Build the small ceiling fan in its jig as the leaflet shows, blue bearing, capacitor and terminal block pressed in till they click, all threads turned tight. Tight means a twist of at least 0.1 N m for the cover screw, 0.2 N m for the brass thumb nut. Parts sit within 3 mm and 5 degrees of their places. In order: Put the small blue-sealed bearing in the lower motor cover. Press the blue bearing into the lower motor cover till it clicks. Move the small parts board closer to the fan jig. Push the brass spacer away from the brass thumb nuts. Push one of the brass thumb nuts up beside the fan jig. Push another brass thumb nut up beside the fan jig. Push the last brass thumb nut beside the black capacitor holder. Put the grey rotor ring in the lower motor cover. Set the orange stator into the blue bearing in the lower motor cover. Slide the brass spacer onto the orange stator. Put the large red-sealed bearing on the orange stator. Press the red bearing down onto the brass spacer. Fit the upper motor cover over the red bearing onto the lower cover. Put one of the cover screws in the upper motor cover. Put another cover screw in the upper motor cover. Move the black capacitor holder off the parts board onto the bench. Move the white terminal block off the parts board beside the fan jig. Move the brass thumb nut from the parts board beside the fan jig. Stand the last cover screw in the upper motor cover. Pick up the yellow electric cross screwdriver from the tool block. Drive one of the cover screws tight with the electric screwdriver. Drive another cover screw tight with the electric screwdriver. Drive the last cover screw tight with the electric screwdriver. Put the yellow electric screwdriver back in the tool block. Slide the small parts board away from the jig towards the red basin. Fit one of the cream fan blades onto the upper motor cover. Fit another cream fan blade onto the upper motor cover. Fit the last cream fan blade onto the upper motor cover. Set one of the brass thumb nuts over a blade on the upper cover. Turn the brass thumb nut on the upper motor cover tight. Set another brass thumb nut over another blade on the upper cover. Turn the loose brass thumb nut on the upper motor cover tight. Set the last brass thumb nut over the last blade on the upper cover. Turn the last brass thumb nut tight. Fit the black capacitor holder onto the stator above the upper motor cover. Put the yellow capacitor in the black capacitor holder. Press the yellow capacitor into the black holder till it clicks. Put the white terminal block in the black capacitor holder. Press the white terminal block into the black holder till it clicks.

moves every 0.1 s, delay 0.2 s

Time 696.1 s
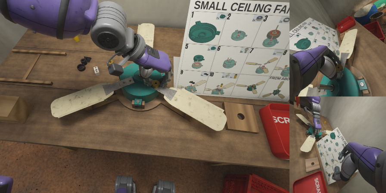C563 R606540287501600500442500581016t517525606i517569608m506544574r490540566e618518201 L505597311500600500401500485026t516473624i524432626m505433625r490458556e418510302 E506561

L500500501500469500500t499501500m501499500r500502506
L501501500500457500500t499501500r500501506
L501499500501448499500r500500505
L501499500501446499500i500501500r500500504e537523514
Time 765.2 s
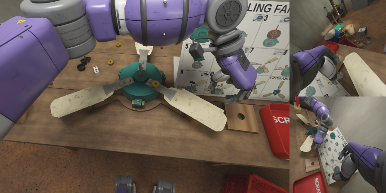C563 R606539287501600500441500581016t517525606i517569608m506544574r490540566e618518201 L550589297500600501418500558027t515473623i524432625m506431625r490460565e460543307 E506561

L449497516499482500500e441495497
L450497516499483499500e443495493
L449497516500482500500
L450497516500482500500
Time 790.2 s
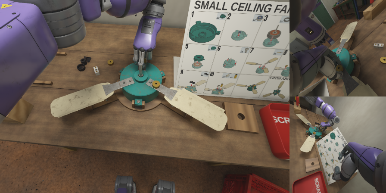C563 R606539287501600500441500581016t517525606i517569608m506544574r490540566e618518201 L495596336501600500530500596026t515473624i525432625m506432625r490457556e457537308 E506561

Lt500501500r500502506
Lr500501505
L500500500500499500500r500500504
L499500500500498500500
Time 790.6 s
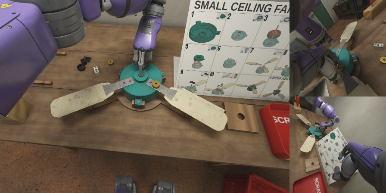C563 R606539287501600500442500581016t517525606i517569608m506544574r490540566e618518201 L495596337501600500530500596029t515475624i524431625m506431625r490460562e457537308 E506561

L499500500500494500500
L499500500500484501500
L499500500500471500500e481501502
L500500500500458500500
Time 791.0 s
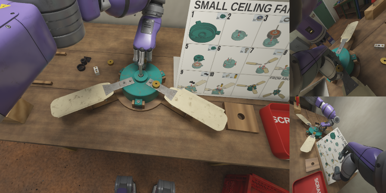C563 R606539287501600500442500581016t517525606i517569608m506544574r490540566e618518201 L495596337501600500526499597029t515475624i524431625m506431625r490460566e457537308 E506561

L499500500500449500500
L499501499500445499500e442506495
L499500500500443499500
L499499499500443499500
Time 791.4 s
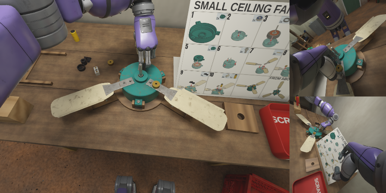C563 R606540287501600500441500581016t517525606i517569608m506544574r490540566e618518201 L495596337499600501472499596029t515475624i524431625m506431625r490460566e444539308 E506561

L499499499500443499500e443498483
L499500499500445499500
L500500499500446499500
L501500499500452499500e472484487
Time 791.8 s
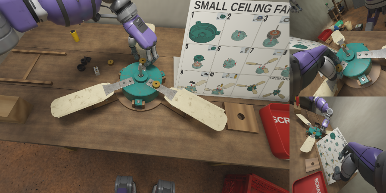C563 R606539287501600500442500581016t517525606i517569608m506544574r490540566e618518201 L495596336499600501411499546029t515475624i524431625m506431625r490460566e420540303 E506561

L501499499501458499500
L500500499500460499500e487491493
L501500498500460499500e491511493
L501500499500459499500e498527495
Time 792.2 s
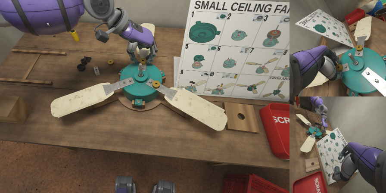C563 R606539287501600500441500581016t517525606i517569608m506544574r490540566e618518201 L494596336499600500403499478029t515475624i524431625m506431625r490460566e408534298 E506561

L500499501501459500500t500496500i500504500m501503500
L500500501501461500500m501504500
L501499502501470499500t500496500i500499500
L500501501t500497501i500499500m500499501
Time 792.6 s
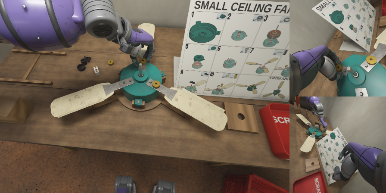C563 R606539286501600500441500581016t517525606i517569608m506544574r490540566e618518201 L495596336500600499430499429028t515475624i524432625m506432625r490460566e406540296 E506561

L500501500500502500500t500497500
L499501500500519501500t500496499i500504499m500502499
L499501500500531501500t501490497i499508499m500506498r500500497
L500501500499537500500t501485495i499510498m499509497e492478499
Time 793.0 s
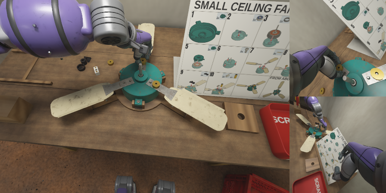C563 R606539287501600500442500581016t517525606i517569608m506544574r490540566e618518201 L495596336500600500449500414024t515471625i524432626m506433626r490460566e408543297 E506561

L500500500499538500500t501484494i499510497m499509497r500500497e498472503
L499500501500538500500t501483494i499511497m500510497r500500497
L500500501500539500500
L500499500500539499500m500509497r500500497
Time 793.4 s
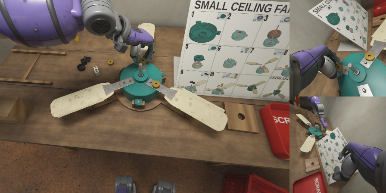C563 R606539286501600500442500581016t517525606i517569608m506544574r490540566e618518201 L495596336499600500415499448018t516468623i524435625m506436625r490460563e406535297 E506561

L500500500499543499500i498510497r500499497
L500500500500549500500e529511514
L500500499500553500500
L500499499500556500500r500499498
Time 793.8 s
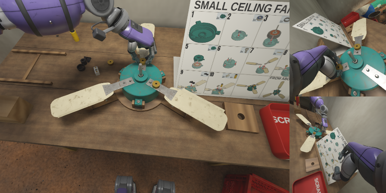C563 R606539287501600500442500581016t517525606i517569608m506544574r490540566e618518201 L495597336500600500400500502017t516468623i524435625m506436625r490460559e410538299 E506561

L500499499500556500500e555500517
L500500499500558501500
L500500499501557501500r500499499
L500500499501558501500e559492506
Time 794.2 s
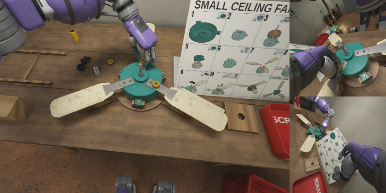C563 R606539286501600500442500581016t517525606i517569608m506544574r490540566e618518201 L495597336501600500431501572017t515468624i524436625m506436625r490458557e429540306 E506561

L500499500500553501500
L499499500500544502500
L499499500501530501500t500490498i499504499m500504499
L499498500t500499500i500501500m500501500
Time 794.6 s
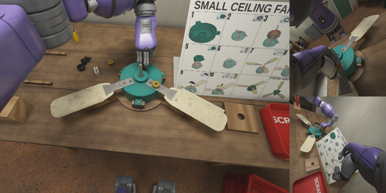C563 R606540287501600500442500581016t517525606i517569608m506544574r490540566e618518201 L495597336501600499503501600018t515469624i524437625m506437625r490457556e453538308 E506561

L498498500501496501500t499501500i500499500m500499500
L498499500501480501500i500498500m500498500
L499500500501467501500t500501500i500497500m500497500e475501502
L499500501500455500500t501501500i500497500m500497500
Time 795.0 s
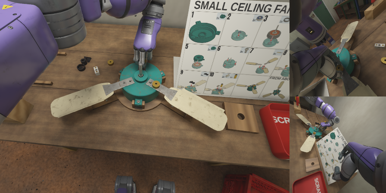C563 R606539287501600500441500581016t517525606i517569608m506544574r490540566e618518201 L495596336501600499525500597021t515472624i524436625m506437625r490457556e457538308 E506561

L498500501500448500500t501502500
L498500500500445500500m500498500r500501502e442505494
L499500500500444500500t500502500i500499500m500498500r500501505
L499500500500444499500i500499500r500502506
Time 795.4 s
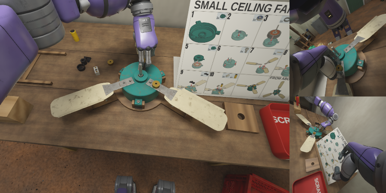C563 R606539287501600500441500581016t517525606i517569608m506544574r490540566e618518201 L495596336500600500468500595025t515473624i524433625m506433625r490457556e443539308 E506561

L499500500500445499500i500499500r500501506e445497482
L500500499501444499500i500499500r500501505
L500499499501447499500
L500501499500453499500
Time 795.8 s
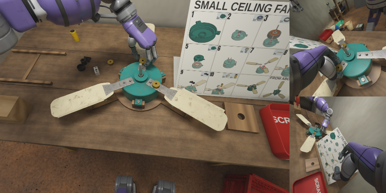C563 R606539287500600500441500581016t517525606i517569608m506544574r490540566e618518201 L494596336499600500411499545029t515475624i524432625m506431625r490459562e420540303 E506561

L500500500500459499500r500500501e482483492
L501500499500461499500e488491494
L501500498500461499500e491510493
L501500499500460499500t500498500i500501500m501502500e497527494
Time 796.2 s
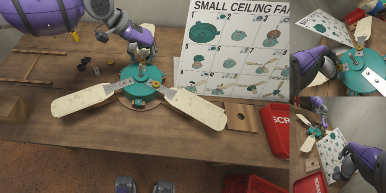C563 R606539287501600500442500581016t517525606i517569608m506544574r490540566e618518201 L494596336499600500403499478029t515475624i524431625m506431625r490460565e408534298 E506561

L500500500501461500500t500495500i500504500m501505500
L500499501501466500500
L501499501501480500500t500496500i500502500m499500500
L500501501500496500500t500499500m499502499
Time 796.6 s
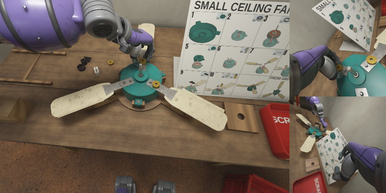C563 R606539287501600500442500581016t517525606i517569608m506544574r490540566e618518201 L495596336500600500429500429026t515473624i524432625m507433625r490460566e406541296 E506561

L499502500500513500500t501493498i499503499m500505498r500500499
L499502500500525500500t501485495i499507498m500508497r500500497
L499501500499534500500t502482494i498509498m500509497e494487499
L500501500499540500500t501484495r500500497
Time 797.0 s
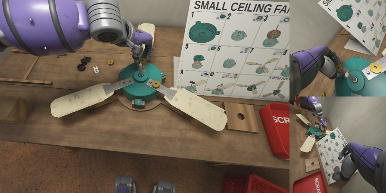C563 R606539287501600500441500581016t517525606i517569608m506544574r490540566e618518201 L495596336500600500437500423021t515470624i524434625m506435625r490460566e407542297 E506561

L500500500500542500500t500484495i499510497m500509497r500500497
L500500500500542500500i499510497
L500500500500544500500r500500497
L500500500500548500500
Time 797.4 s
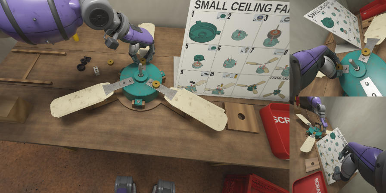C563 R606539286501600500442500581016t517525606i517569608m506544574r490540566e618518201 L495596336500600500406500465018t516468624i524434625m506436625r490460562e406538297 E506561

L500500499500551500500r500499497
L500500499500547500500e537504515
L500500499500539500500
L500500499500524500500r500499499
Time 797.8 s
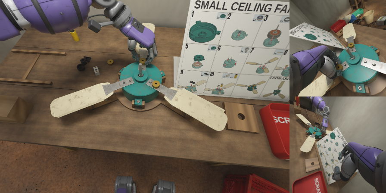C563 R606539286501600500442500581016t517525606i517569608m506544574r490540566e618518201 L495596336500600500405500530018t515468624i524435625m506436625r490459558e416542301 E506561

L499500499500510500500
hold
Li499508498r500499499
Lt501486495i499507498m500508497
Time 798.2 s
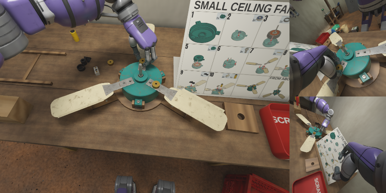C563 R606540287501600500441500581016t517525606i517569608m506544574r490540566e618518201 L495597336501600500422501563018t515469624i524436625m506436625r490458557e426543305 E506561

L499500499500498501500t501494498i500503499m500503499
L499499499500495501500t500501500i500499500m500499500r500501501
L499499499501486501500
L499500500501475501500t500501500i500498500m500498500e475497492
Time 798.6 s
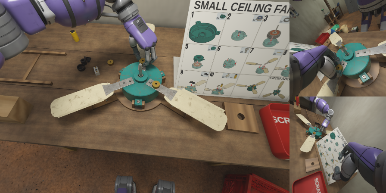C563 R606540287501600500441500581016t517525606i517569608m506544574r490540566e618518201 L495597336500600499422501562019t514470624i524436625m506436625r490457556e426543305 E506561

L499500500501462500500t501501500i500497500m500498500
L499500500500452500500t501502500i500496500m500497500
L499499499500451499500i500498500e467488485
L500499499501455499500i500501500
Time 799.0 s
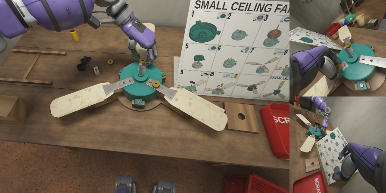C563 R606539286501600500442500581016t517525606i517569608m506544574r490540566e618518201 L495596336499600500403499525024t514471624i524433625m506433625r490458557e417542302 E506561

L501500499501458499500t500502500i500501500r500501502
L501501499500459500500t500502500r500501504e491509493
L501500499500458500500t500500501m500501500r500501509e497528493
L500500500500459499500t500496501i500504501m500505500e503530495
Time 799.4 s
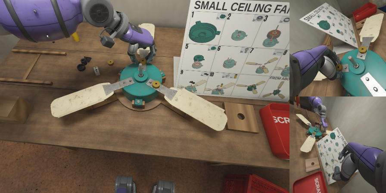C563 R606539287501600500441500581016t517525606i517569608m506544574r490540566e618518201 L495597336499600500407500462027t515474624i524432625m506431625r490459558e406537297 E506561

L500498501501463499500i500504500
L500499501501476500500t500495500i500505500m500505500
L500501501500492500500t501497499i499502499m500502499
L499501501500510500500t501491497i499505499m500504498r500500498
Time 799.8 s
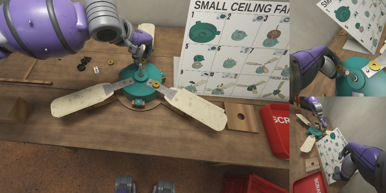C563 R606539287501600500442500581016t517525606i517569608m506544574r490540566e618518201 L495596336500600500440500420022t515471625i524434626m506434626r490460566e407547295 E506561

L499501500500523500500t502486495i498507498m500506497r500500497
L499501500500534500500t501485495i499508498m500506497e493486499
L500500500500541500500t501484495i498509497m500507497r500500497
L500500501500544500500t501483495i498511497m500508497r500500497
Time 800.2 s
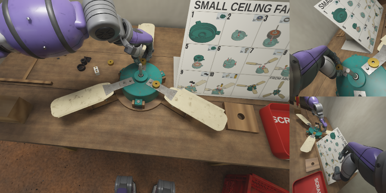C563 R606539287501600500441500581016t517525606i517569608m506544574r490540566e618518201 L495597336500600500426500433018t516468624i524435626m506435625r490459564e406546295 E506561

L500500501499545500500t500483494
L500500500500546500500r500500497
L500500500500548500500
L500500500500551500500
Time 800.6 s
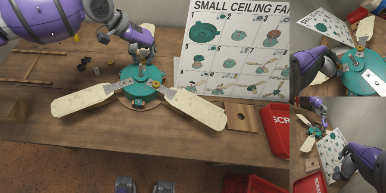C563 R606539287501600500442500581016t517525606i517569608m506544574r490540566e618518201 L495597336499600500401499488018t516468624i524435626m506436625r490459561e407543297 E506561

L500500500500547499500r500499497
L500499500500537499500t501487496i499508498m500507498r500499498e533497514
L500499499500521500500t500495498i500503499m500502499r500501500
L500499499501504501500t501500500i500499500m500499500r500501502
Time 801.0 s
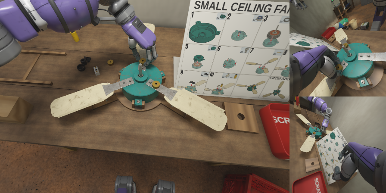C563 R606540287501600500442500581016t517525606i517569608m506544574r490540566e618518201 L495597336501600500415501552018t514468624i524436625m506436625r490459557e420546302 E506561

L499499499501487501500t501500500i500498500m500498500
L499499500500474501500t501500500i500497500m500498500
L499500500500461500500t500501500i500497500m500498500
L500500500500452500500t500503500i500496500m500497500e462495483
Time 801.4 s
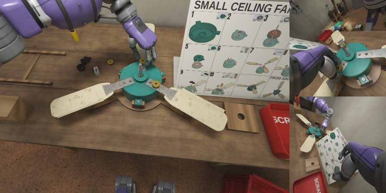C563 R606539287501600500441500581016t517525606i517569608m506544574r490540566e618518201 L495596336500600500414500551022t514470624i524434626m506433625r490460559e423545304 E506561

L500500499500451499500i500498500
L500499499501455499500t500503500m500499500r500500501
L500501499500457500500m500501500r500500504e484498491
L501500499500456500500t500502500m500501500r500500505e492515491
